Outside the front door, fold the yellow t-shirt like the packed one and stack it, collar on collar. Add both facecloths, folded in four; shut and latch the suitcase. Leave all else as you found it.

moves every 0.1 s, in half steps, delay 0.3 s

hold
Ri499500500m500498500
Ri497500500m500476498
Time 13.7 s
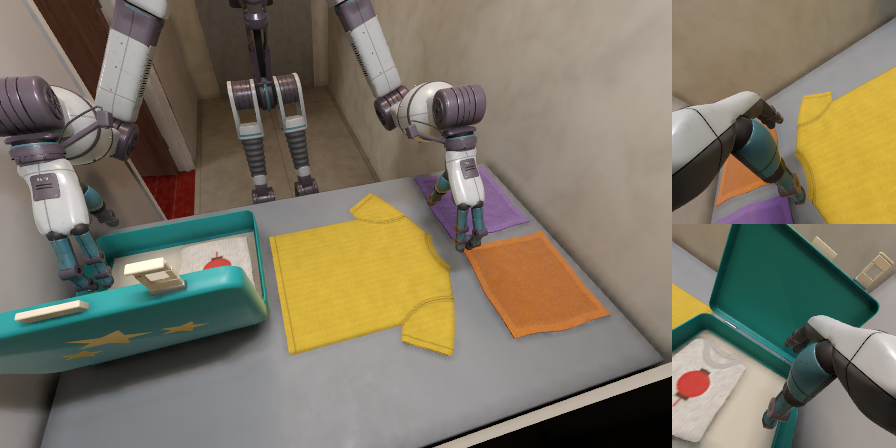C550 R397616332500600500531500405119t521486652i530630654m506630655e344628437 L570636368500600500468500595119t521513652i530370654m506370654e554634492

Ri494500500m501446482
Ri493500499m502432454
Rm502450448
Rm502477461
hold
Rm501498492
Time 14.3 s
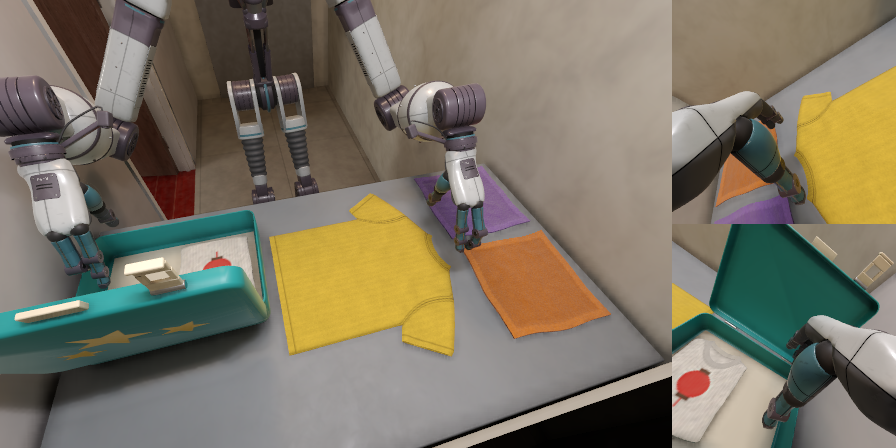C550 R398616332500600500531500405087t521486652i523626654m507560614e344628437 L570636368500600500468500595119t521513652i530370654m506370654e554634492

Rm500500494
Li499500500m500502500
Rm500500498 Li497500500m500524498
Li494500500m500554482
Li493500499m502568454
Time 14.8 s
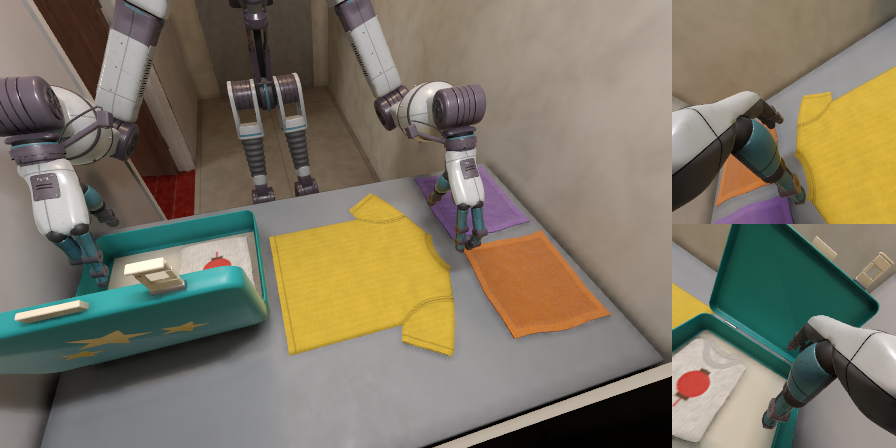C550 R398616332500600500531500405083t521486652i522625654m508555593e344628437 L570636368500600500468500595119t521514652i530370654m506370654e554634492

Lm503550448
Lm502523461
hold
Lm500502492
Ri499500500 Li499501500m500500494
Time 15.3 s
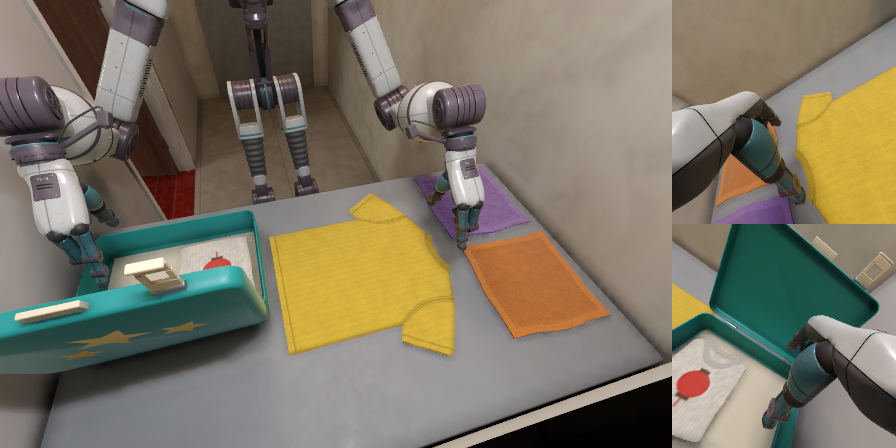C550 R398616332500600500531500405083t521486652i522625654m509554593e344628437 L570636368500600500468500595084t521514652i522374654m508444603e554634492

R512500503500502500500t500503501i499496500 L500500496500504500500t500497501i499504500
R532502506500508500500t500507501i499493500 L501500488500508500500t500493501i499507500
R549502510500512500500t500510501i500490500 L501500482500510500500t500490501i500507499
R557502510500514500500t500511501i500490500 L502502478500512500500t500489501i500507499
R561502511500514500500t500510500i500490500 L500502476500514500500t500490500i500507499
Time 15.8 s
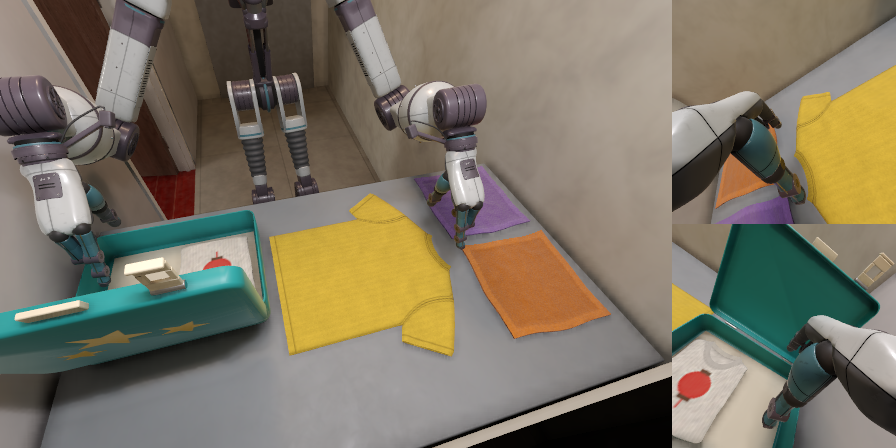C550 R399616332500600500530500405080t521487652i521622655m509554593e345628437 L570636367500600500470500596079t522513652i521381656m508445593e554634492

R565504513500514500500t500511500i500489500 L500502476500516500500t500489500i500508500
R567506511500516500500t500511500i500489500 L500502474500518502500t500489500i500510500
R572506509500518500500t500511500i500489500 L500502472498518502500t500489500i500511500
R574508509500518500500t500511500i500489500 L498504470498520500500t500489500i500511500
R576510510500520502500t500510500i501489500 L498504470500520500500t500490500i501511500
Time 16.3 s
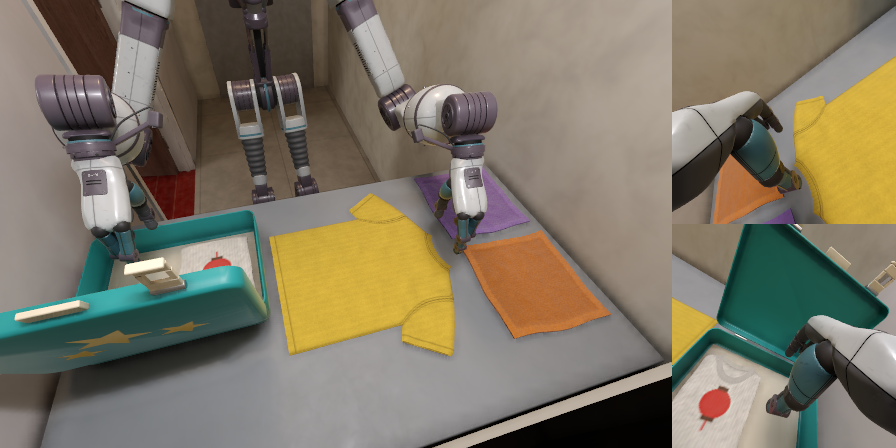C550 R415617335500600500517500401055t522504653i521606655m509554593e355631434 L570636361501600500483500599056t522496653i521392655m508445593e556631488

R578510508500520502500t500510500i501495500 L498504468500522500500t500490500i501511500
R578510506500522500500t500510500i501495500 L498506468500522500500t500491500i500505500
R578510504500522500500t500509500i500496500 L498508468500522502500t500491500i500505500
R578514504500522500500t500503499i500492499m500500499 L499508466498524502500t500498499i500505499
R574514501500524500500t500499500i500499500m499500500 L499510464498524500500t501491498i502514498m500500497
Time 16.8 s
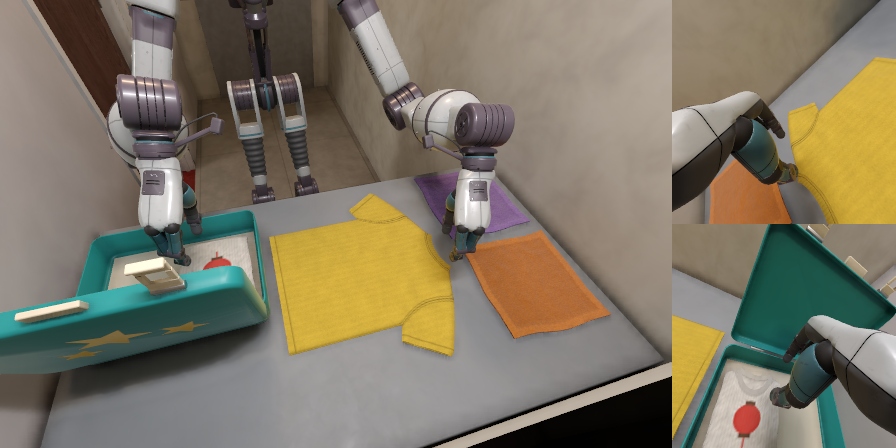C550 R437619337500600500496500400031t522521653i522592655m509554593e376635429 L570638352501600501504499600031t522479653i522409655m508445593e560626480

R572516499500524500500t500501500i500500501m499500500 L497510464500524500500t500499500i500501500m501500500
R569514495500524500500t500504500i500497500m500501500 L497510464500526500500i500499500m500500501
R565516493500526500500t501513498i502488498m501500497 L499510464498526500500t499501501i499493501m500500502
R561518490500528502500t500502500i500501500m501500500 L497512464500526502500
R559518488498528502500m500500501 L497512466500526502500
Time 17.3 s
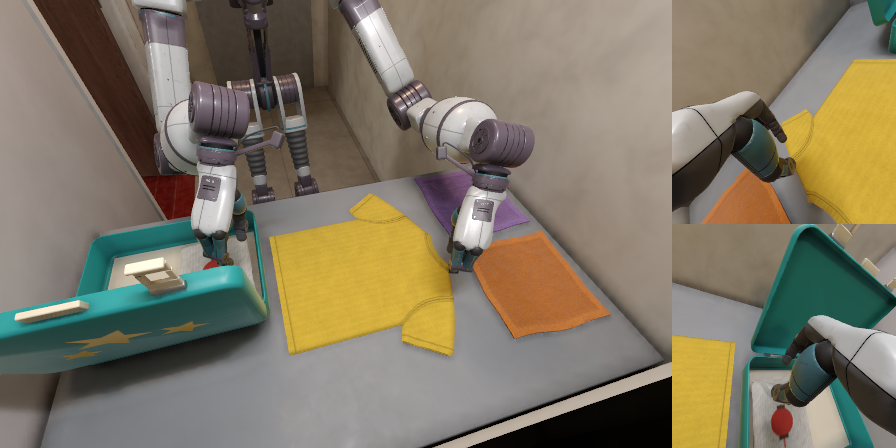C550 R455623337500600500476500403026t522525653i522588655m508554593e392636428 L569640343500600501525499597020t522472653i523417654m509446591e561621473

R559518484498530500500e567486489 L497510466498526500500
R559520482500532500500e569482489 L497512466496524498500
R558522480500532500500 L495512466494524496500
R556522478498530500500e563474487 L494514467492522493500
R550526476500528500500e546470475 L494518469493522491500
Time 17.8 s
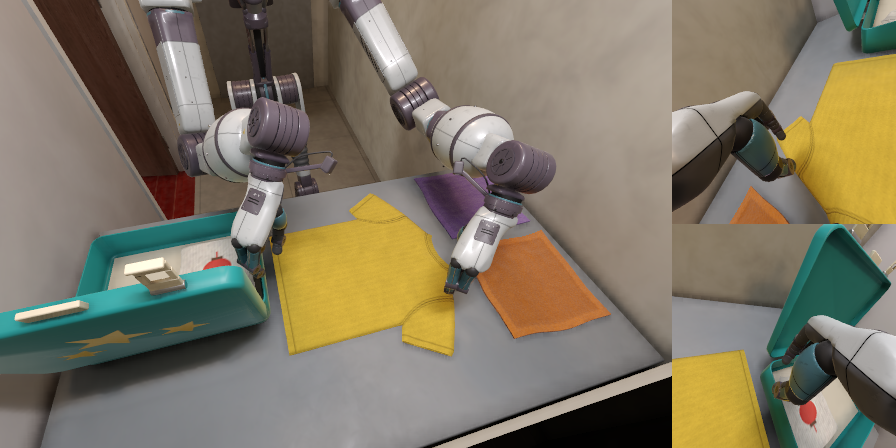C550 R473628333500600500448500414023t522528653i523588655m509555593e415632425 L568644333501600499550500587023t521473653i523412655m508446593e561612460

R544526473500528500500e548468475 L494518469493522491500
R538526471498530500500e553470484 L494518471493522491500
R536528471498528500500e551470486 L494520473492520493500
R528528470500526500500e542468481 L496518474490520493500
R520530469500526500500e530466476 L496518476492518493500
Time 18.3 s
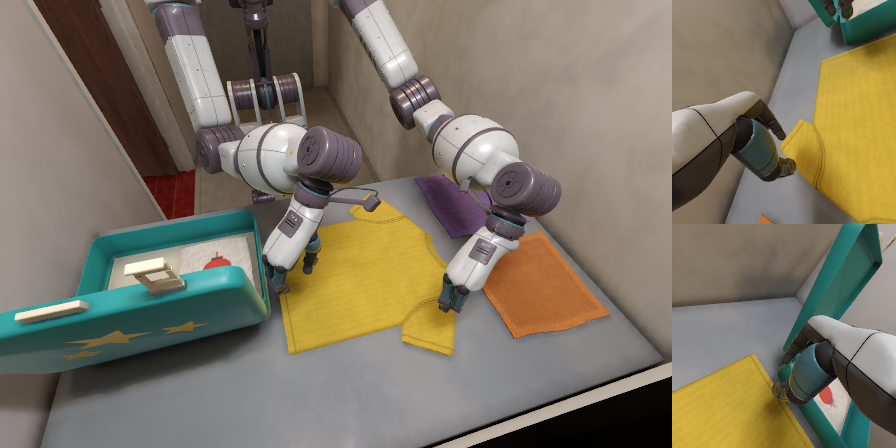C550 R486635326500600500426500432023t522528653i523589655m509555593e431624420 L566648324507599492567501574023t521472653i522412655m508446593e558607452

R512534471498524500500e520466473 L494520475492518493500
R506536468498524500500e510468471 L492520477492518493500
R502540468498522500500e506468468 L493518479494516494500
R498546470500520500500e504468470 L495520482494514494500
R494544469500518498500e504468472 L495516482494514494500
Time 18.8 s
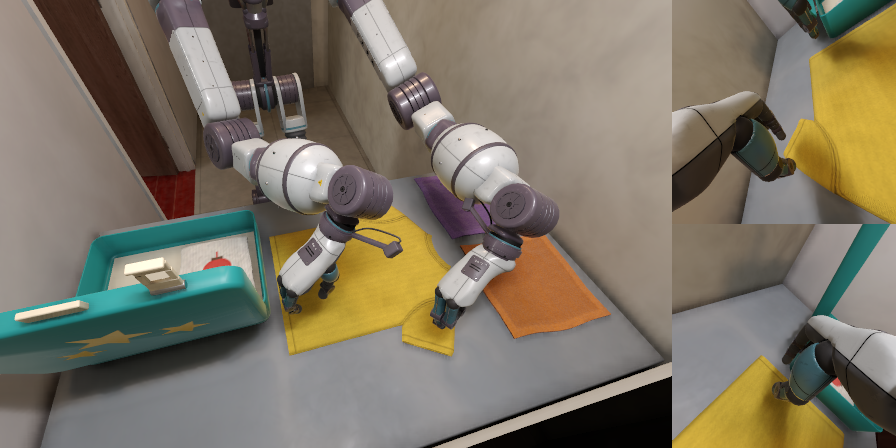C550 R492644318500600500412500452023t522528653i523589655m509555593e439615413 L565654317510598483579502561023t521472653i522412655m508446593e555603445

R492542471500518498500e504468472 L495516484494514496500
R492542475500516498500e502468472 L497514486496512496500
R492538475498514500500e504468474 L497514488496510496500
R493524481498510500500e503476482 L497508490496508498500
R496510494e501490492
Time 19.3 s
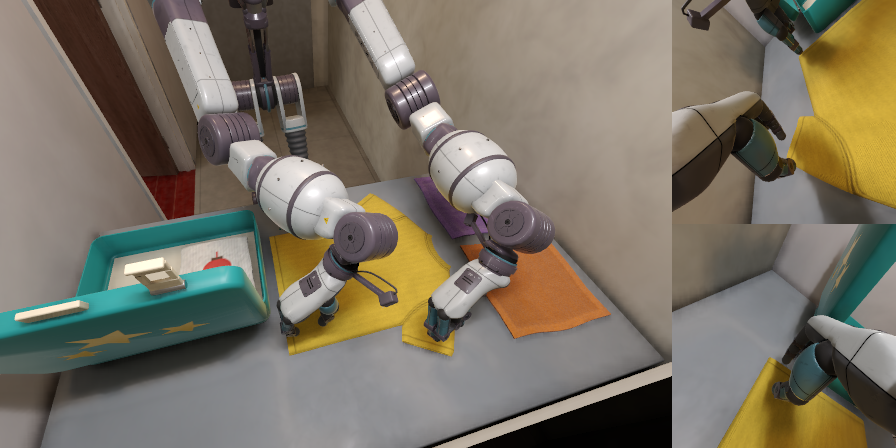C550 R490656311500600501405500468023t522528653i523589655m509555593e440606405 L564659312513597478586500550023t521472653i522412655m508446593e553599440

Re498500498
hold
hold
R500502498
R500502498
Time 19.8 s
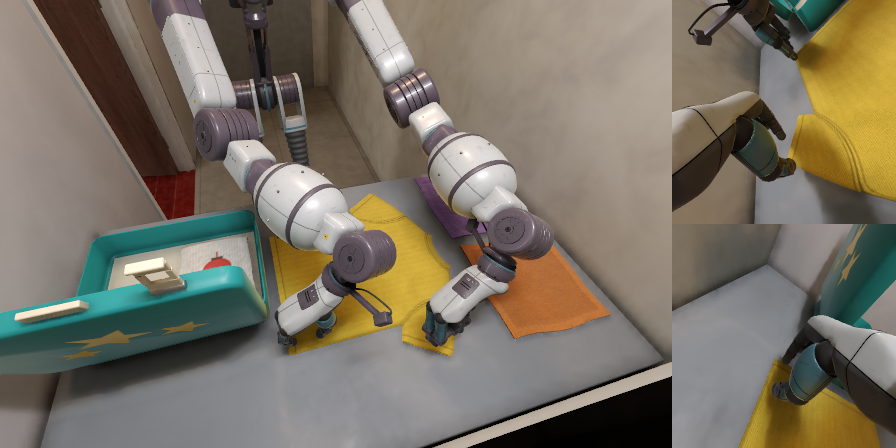C550 R489659308500600500404500472023t522528653i523589655m509555593e441602403 L563659311513596476588500547023t521472653i522412655m508446593e552598438

R500508500 L500506500
R498514500e494498496 L500514502
R498518500e493496491 L498518502
R498518498e494496494 L498520502
R498518498e496496494 L498518502
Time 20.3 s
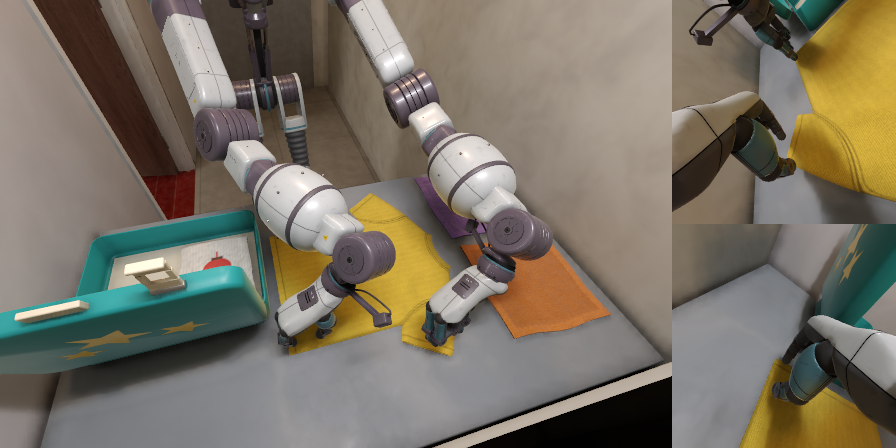C550 R489661308500600500404500472023t522528653i523589655m509555593e441602403 L563660311513596476588500547023t521472653i522412655m508446593e552598438

R498514500e496496494 L500516502
R500506500e496498496
hold
hold
R500500500
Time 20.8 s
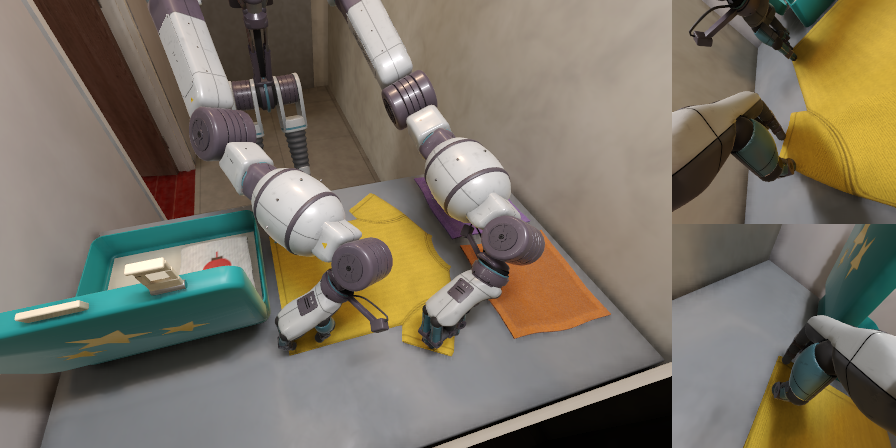C550 R489665308500600500404500472023t522528653i523589655m509555593e439601401 L563665311513596476588500547023t521472653i522412655m508446593e550599438

hold
R500504500 L500504500
R500506500 L502506498
R500508500 L502506498
R500506500 L500504498
R500506500 L500508500
R500508500 L500508498
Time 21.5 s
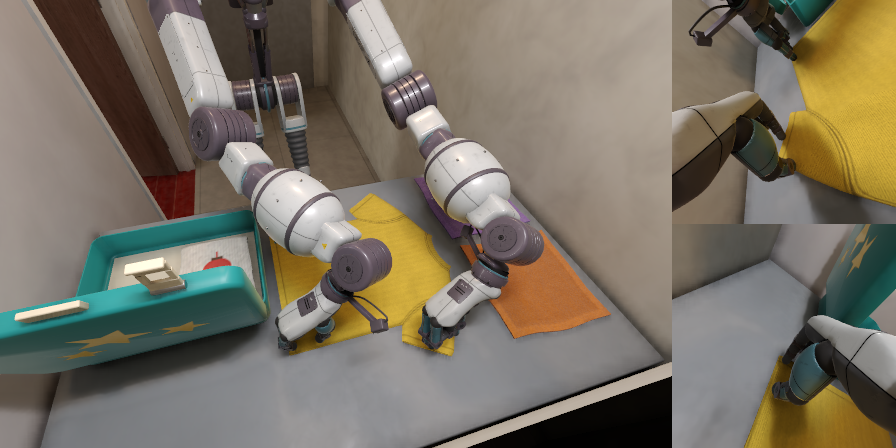C550 R489666308500600500404500472023t522528653i523589655m509555593e439601401 L563666311513596476588500547023t521472653i522412655m508446593e550598438

R500508500
Ri499500499
Rt500499500
hold
Ri500499500
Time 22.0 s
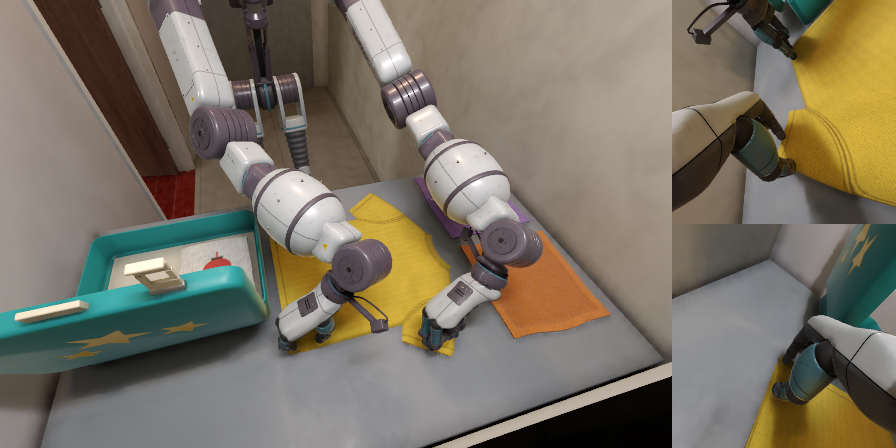C550 R489666308500600499404499472023t521528653i522589654m509555593e440601401 L563667311513596476588500547023t521472653i522412655m508446593e550598437

Rt500501500i499500500 L502502498
Rt500505500i500497500m500500499 L502506498
Rt501508499i501494499m500499496 L500506496
Rt501509498i501492499 L500506496
Rt501506499m500500496 L500506498
Rt500502500i500499500m500500496 L502506498
R500506500t500499501i500502501m500500496
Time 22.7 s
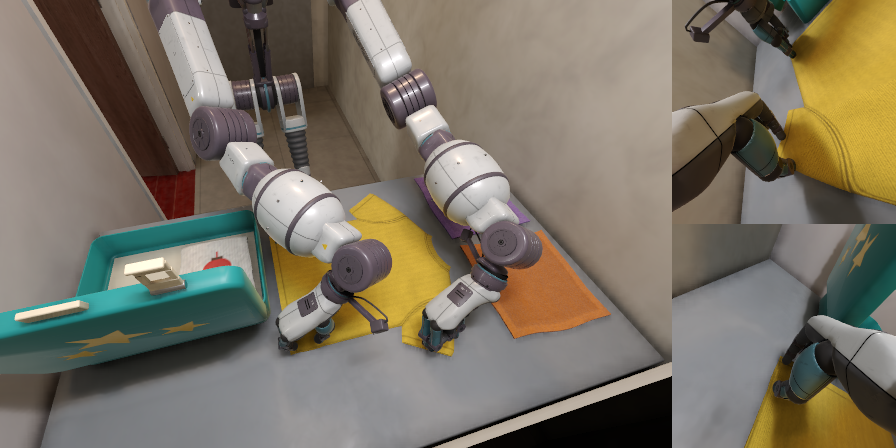C550 R489666308500600500404500472015t522534652i523584653m509554590e439601401 L563668310513596476588500547023t521472653i523412655m508446593e549597436

R500508500m500500496 Li499500500
Rm500500499
Rm500500501
Rm500500503
Rt499498501m500500504
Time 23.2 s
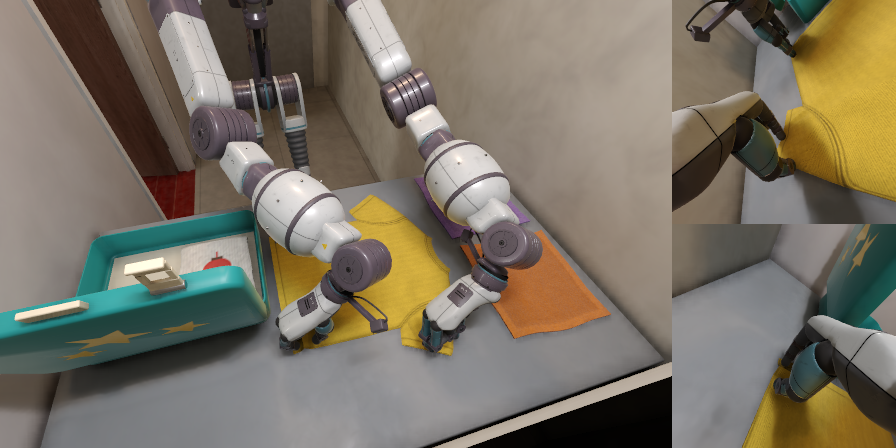C550 R489666308500600499404500472012t522536652i523582654m509554585e439601401 L564668310513596475588501547023t521472653i522412654m508446593e549597436

Ri499503501 L500502498t501500500
Rm500500503 L500496500
Ri499502501 L500492500
Rt500499500m500500502 L498490502
L496490504
Ri500501500 L491494509
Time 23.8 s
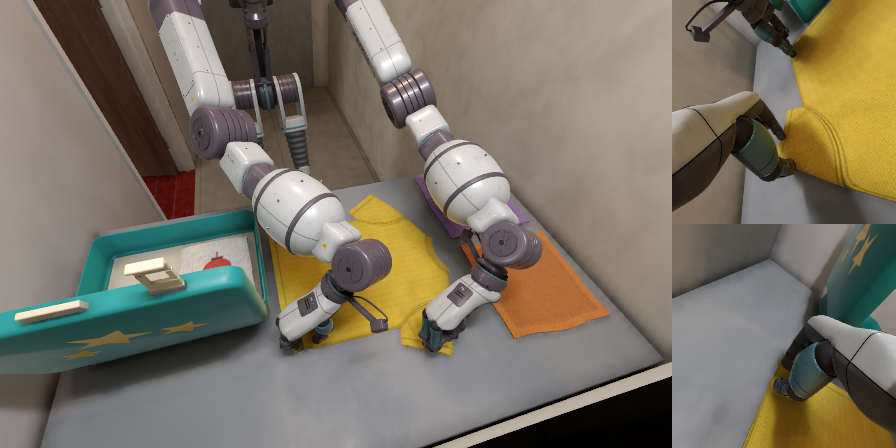C550 R489666308500600499404500472012t521536653i523583654m509554589e439601401 L564667311513596476588500547023t522472653i522412655m508446593e550598437

Rm500500501 L489500511
L491508509
L494512506
hold
hold
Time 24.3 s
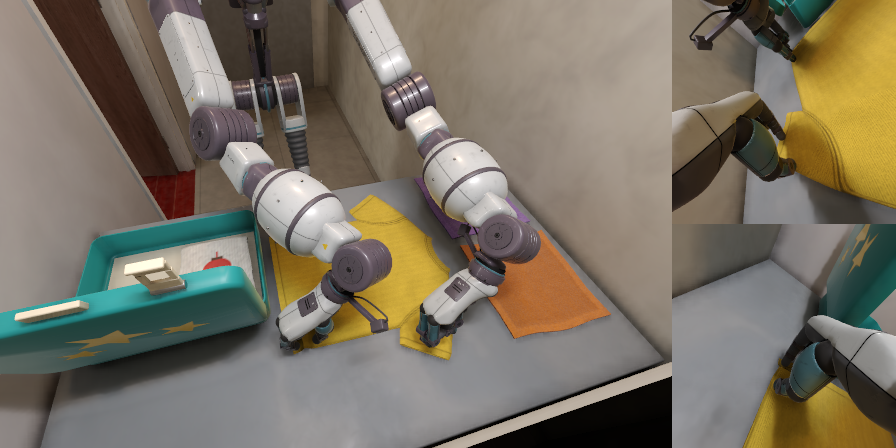C550 R489666308500600499404500472012t521535653i523582654m509554591e439601401 L562666313513596476588500547023t522472653i522412655m508446593e551601440

hold
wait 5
L502504498
hold
L500506498
L500506498
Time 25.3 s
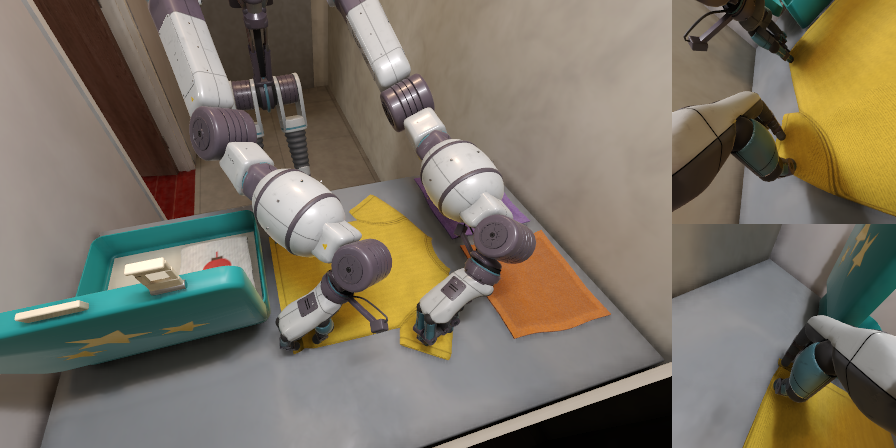C550 R489666308500600499404500472012t521535653i523583654m509554591e439601401 L561667313513596476588500547023t522472653i522412655m508446593e550602441

L500506498
L502506498
L502506498t499500500
hold
L500506498
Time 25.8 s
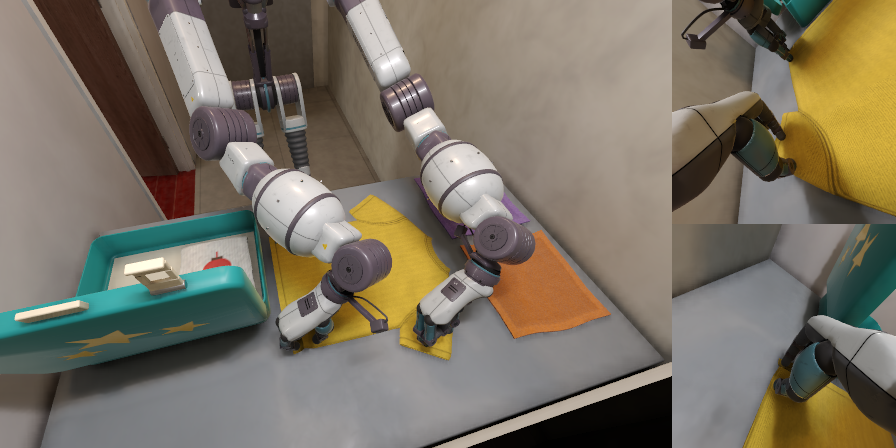C550 R489666308500600499404500472012t521535653i523583654m509554591e439601401 L561668313513596476588500547023t522472653i522412655m508446593e550602441

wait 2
Rt500502500i500499500 Lt500498500i500501500
R502508500t501510498i501492499m500500498 L500506496t500495500i500504500
R504508500t501518495i502483496m500500496 L498506496
R506508500t502522493i503479494 L496506496t500495500i500504500
R506506500t502518494i503483494m500500496 L496508498t500496500i500504500
R506502500i502488496m500500496 L496508498t500496500i500504500
R506504502m500500496 L496508498t500496500i500504500
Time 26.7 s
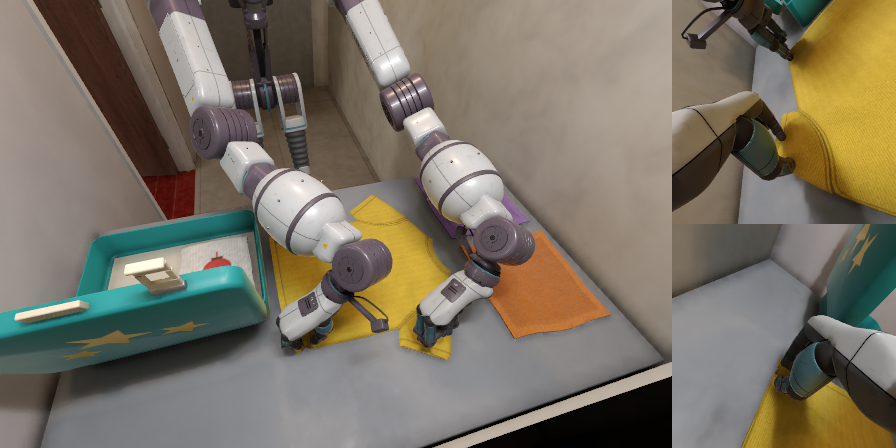C550 R489667308500600500404500472000t522547650i525572652m509554588e440601401 L561668313513596475588501547018t521469653i522415655m508446593e550602440

R506506500t501514496i502487496m500500496 L496508498t500496500i500504500
R504506500t501515495i502486495m500500496 L496508498t500496500i500504500
R506508502 L496508498t500496500i500504500
R506508502t502516494i503484494m500501497 L496508498t500495500i500504500
L496508498t500495500i500504500
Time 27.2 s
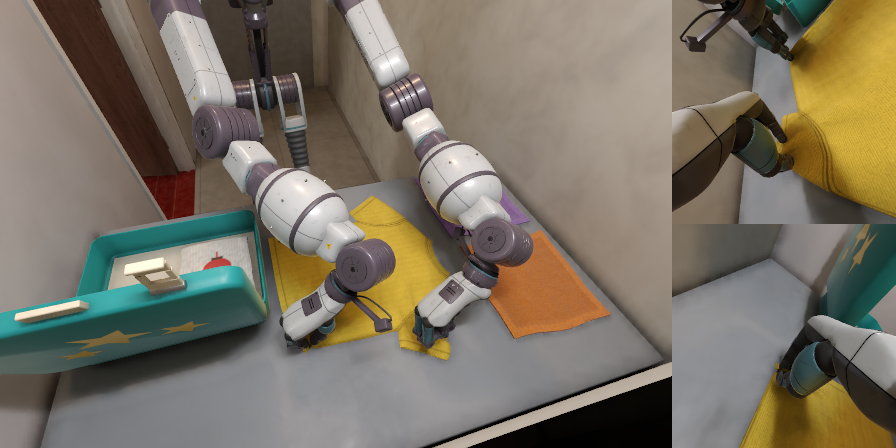C550 R491667308500600499404500472000t523549650i525570652m509554583e441600401 L560668312513596475588501548011t521464653i523419655m508446593e549602440

Rm500502498 L496510498t500495500i500504500
L496510498t500495500i500505500
Rt501516494 L496510498t500495500i500505500
Lt500495500i501505500
Lt500495500i501505500
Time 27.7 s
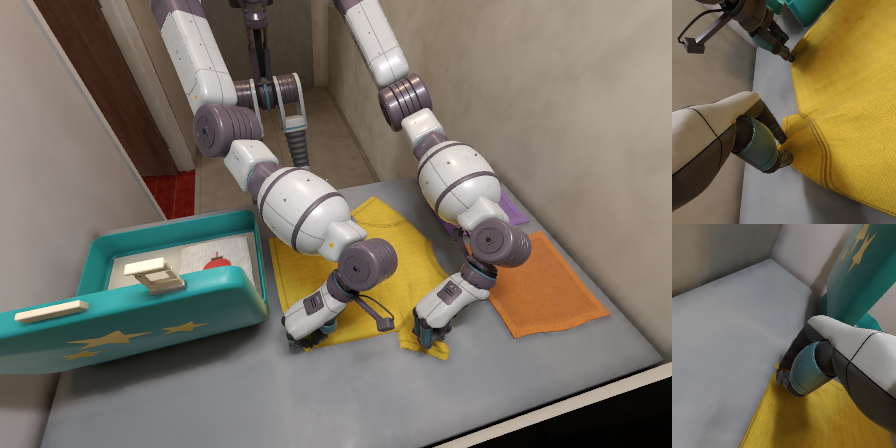C550 R492667309500600499404500472000t523549651i525570652m509555579e442600402 L559668311513596475588501548002t521457653i524425655m508446593e548601439

Lt500495500i501506500
Lt500495500i501507500
Lt500494500i501508499
Lt500493499i501509498
L500510500t501490497i502511497m500500499
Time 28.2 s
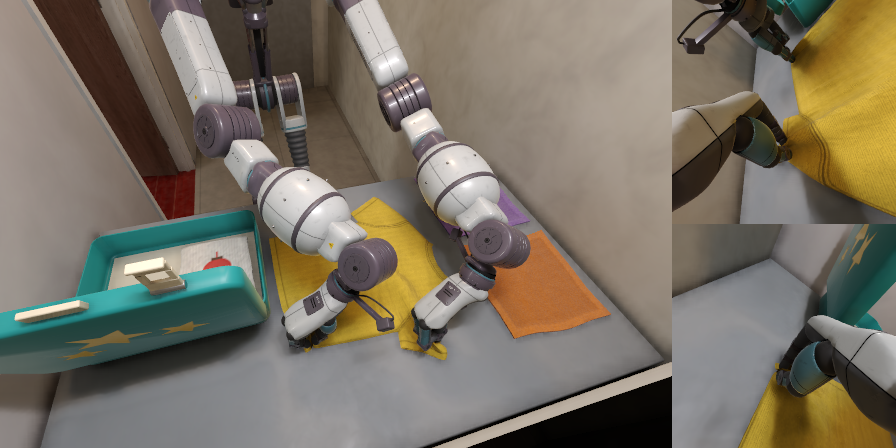C550 R492667309500600499404500472000t523549651i525570652m509556578e442600402 L558668311513596475588501548000t521451654i524429656m508446593e548601439

Lt502480493i504521493m500500496
Lt503471488i506530488
Lt503470488i505530487m500500496
L500510502m500500496
Lm500500496
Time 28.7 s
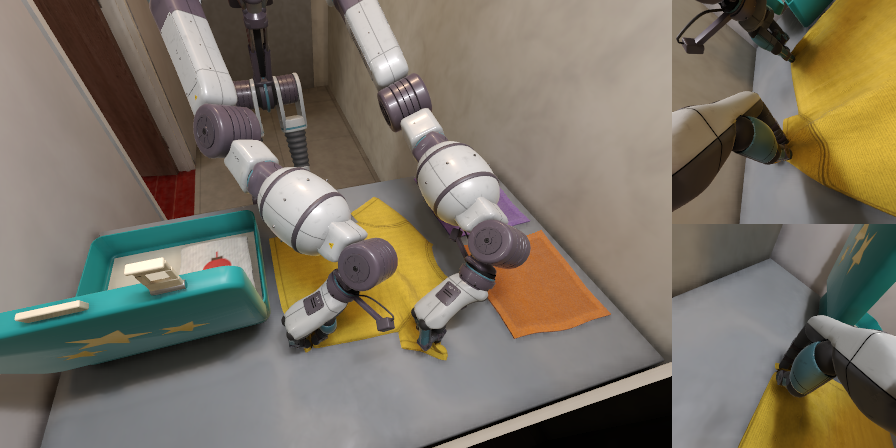C550 R492667309500600499404500472000t523549651i525570652m509556578e442600402 L558668311513596475588501548000t522451655i525432656m508445592e548601439

Lm500500496
Lm500500496
Lm500500496
Lm500500496
Lm500500497
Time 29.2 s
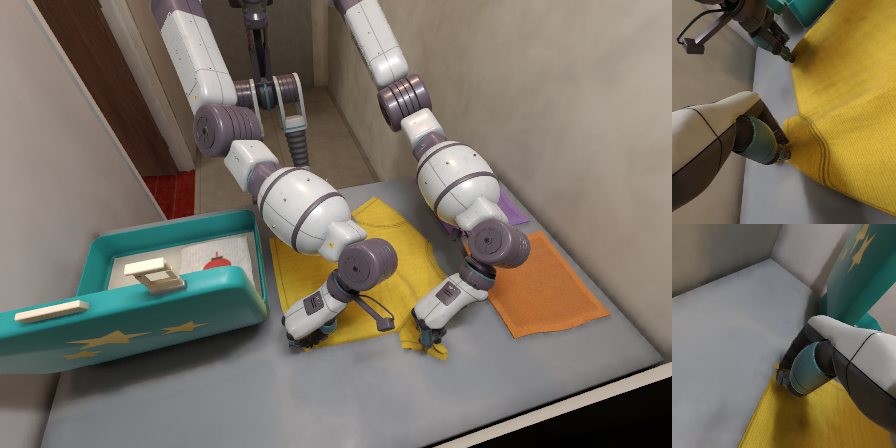C550 R492667309500600499404500472000t523549651i525570652m509556578e442600402 L558668311513596475588501548000t518450654i525433656m508445585e548601439

Lm500499497
hold
hold
Lt509472489
hold
hold
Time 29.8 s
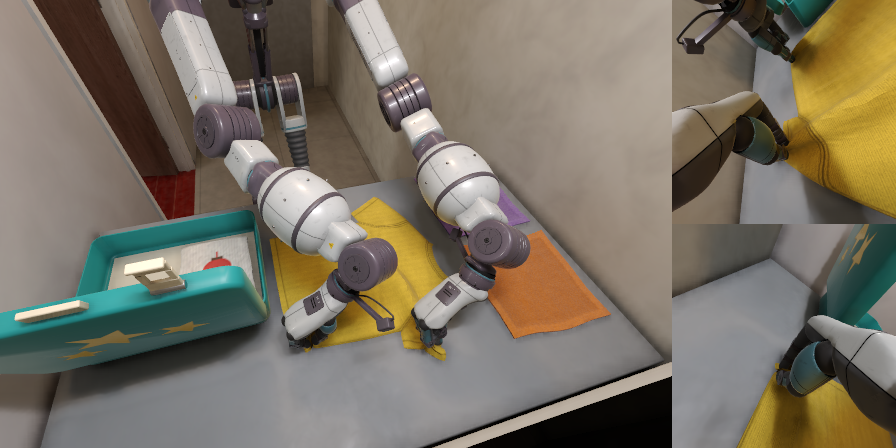C550 R492667309500600499404500472000t523549651i525570652m509556578e442600402 L558668311513596475588501548000t514448653i526436655m508444578e548601439

hold
R500504502 L500504504
R500500504498502498500e486506497 L500496506500500498500
R500496504e480506497 L499488508498500498500
R498492504496500500500e478508496 L497482508t510475491i504523490
R498490506496498500500e476508496 L497480512496500500500t509483495i502516494
R497488508496500498500t501517494e474508498 L497480514496500500500t509486496i502513495
R497486508494500498500e474508498 L497478516496500500500t509485496i502514495
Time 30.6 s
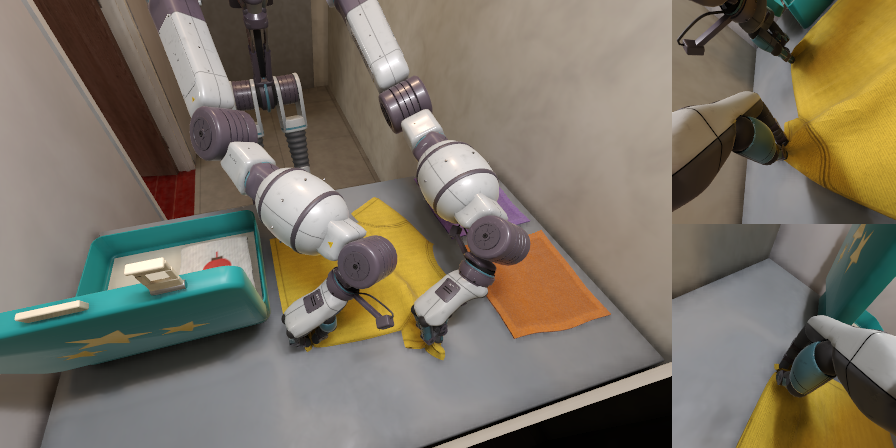C550 R492666309501600498404500473000t523549651i525570652m509556578e440601401 L558666312514596474588500548000t514448653i526436655m508444578e549603441

R499488510494500498500e476510498 L495478516496500500500t509486496i502513495
R497490512496500500500i502483494e478512500 L495478518496500500500
R495490512496500500500 L497476520496500500500
R497488512494500498500 L495474520496502500500t509485496i502514495
R497486512494500498500t502518493i503482493 L495474520496500500500t509486496i502513495
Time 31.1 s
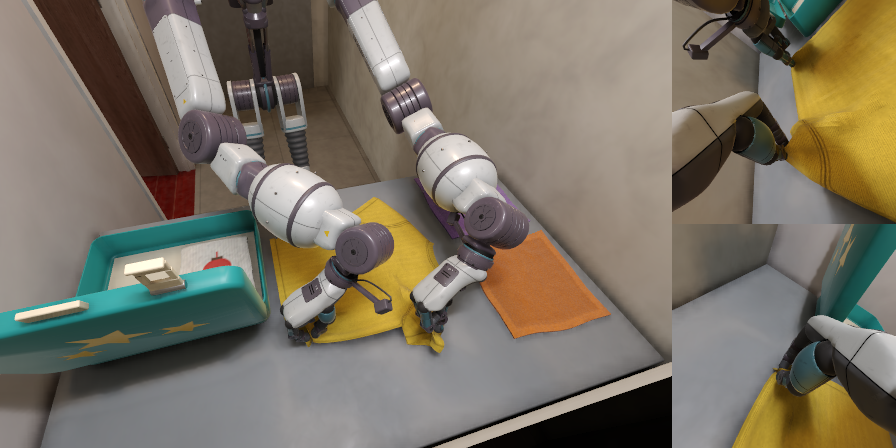C550 R491662311502600492404500473000t523549651i525570653m509556578e432605400 L557658316515594470588501548000t513448653i525435655m508444578e552609449

R495488514494500498500 L494478524496500500500
R497490514494500500500 L494480526496500500500
R497490514494500500500 L492480523496500500500
R497490512494500500500 L494480524496500498500t509485496i502514495
R495492514494500498500 L494482524496500498500t509486497i502513496
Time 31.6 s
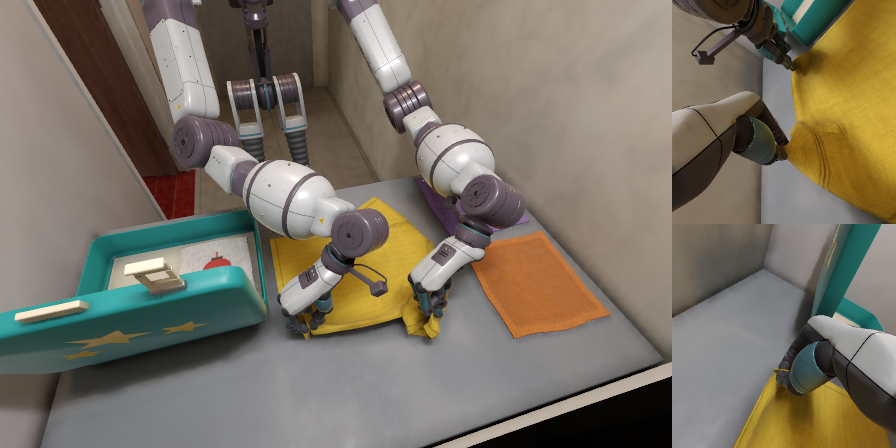C550 R490659314504599487404500472000t522549651i525570653m509556578e427608402 L556652321515593467588502547000t513448653i525435655m508444578e555613455

R497494514494500498500 L494486524496502500500t509486496
R497494512494500500500 L494488522496502500500
R499494512496500500500 L494490522496500500500i502513495
R499496512496500500500 L495490520
R497496510 L497492518498500500500
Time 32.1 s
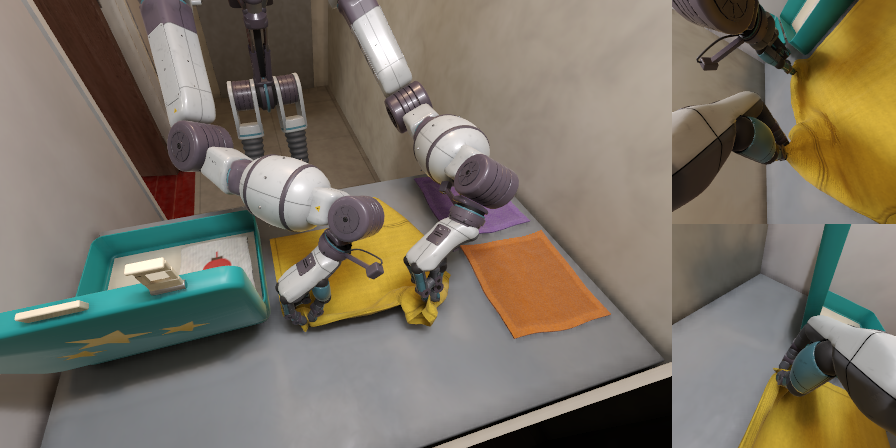C550 R489656317505598481404499472000t522549651i525570653m509556578e423612404 L554646327517591463588503547000t513448653i525435655m508444578e558617463

R495498508496500498500 L497494516498500500500
R498498506 L495496514498500500500
R498500506
R500500502
L502502500
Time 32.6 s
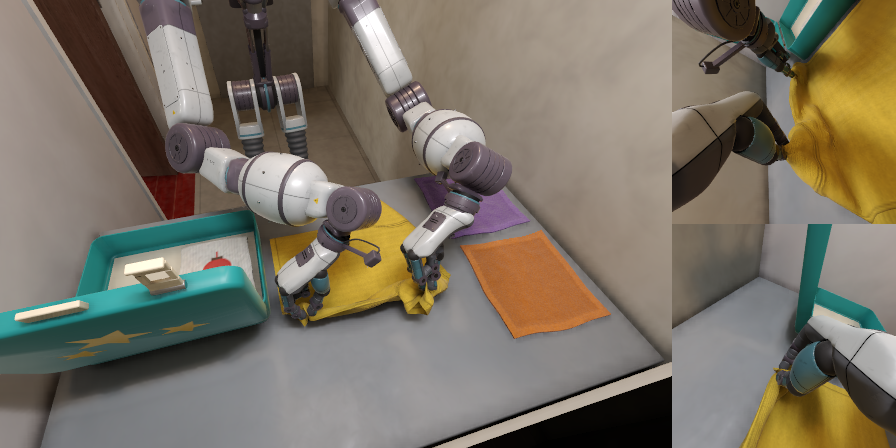C550 R489654320506597477404499472000t522549651i525570653m509556578e420615405 L553644332517590460588504547000t513448653i525435655m508444578e559620469

hold
hold
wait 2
L500500502
hold
L500500500
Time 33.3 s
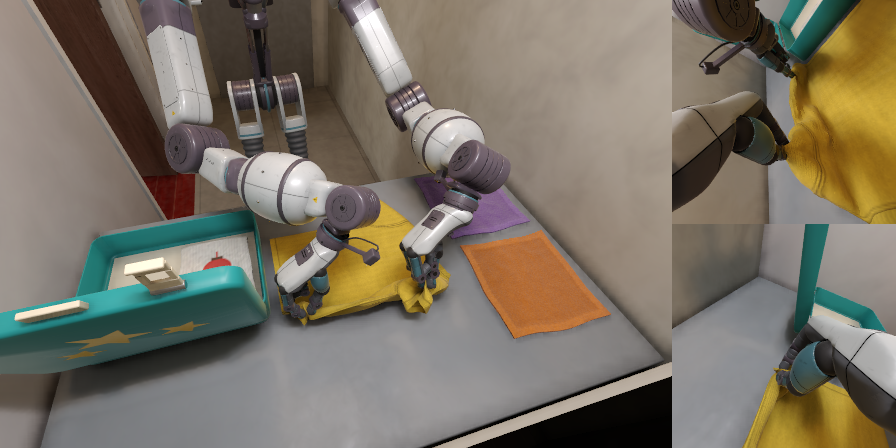C550 R489654320506597477404500472000t522549651i525570653m509556578e419615405 L553644333517590460588504547000t513448653i525435655m508444578e559620470

hold
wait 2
R500498504498500500500 L499498508498500500500
R499496508496500500500e503518518 L497496516
R497496514494500500500e506526529 L496494522496500500500
R497498516494500500500e504526528 L496492524
